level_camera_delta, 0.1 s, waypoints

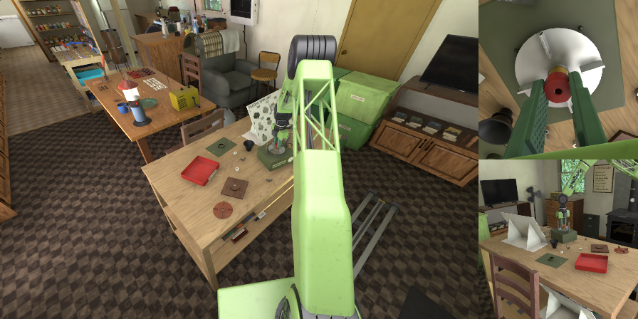R 239 772 950, 0 100 0, 41 0 -91, 24. Base. Head -8 43. Camera 892, 0 68 73, 100 0 0

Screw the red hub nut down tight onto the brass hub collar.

R500499501500574500491 B500500500 E499500
